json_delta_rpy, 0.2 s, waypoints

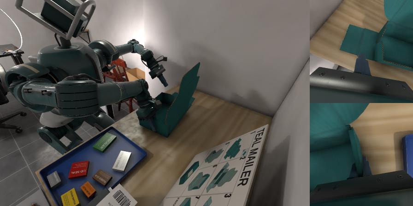R 456 -50 28, 38 -10 -92, -27 -96 0, 9. L 427 272 93, 63 -14 -77, -20 -98 2, 0. Base. Camera 593 -534 512, -23 79 -56, 96 29 1

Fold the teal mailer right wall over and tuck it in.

{"right": {"position": {"x": -10.0, "y": -23.4, "z": -1.0}, "rotation": {"roll": 0.0, "pitch": 0.0, "yaw": -2.8}, "grip": 0.00}, "left": {"position": {"x": 5.6, "y": 6.4, "z": -27.2}, "rotation": {"roll": -0.6, "pitch": -3.2, "yaw": -5.0}}, "base": {"forward": 0.0, "left": 0.1, "turn_left": 0.0}}
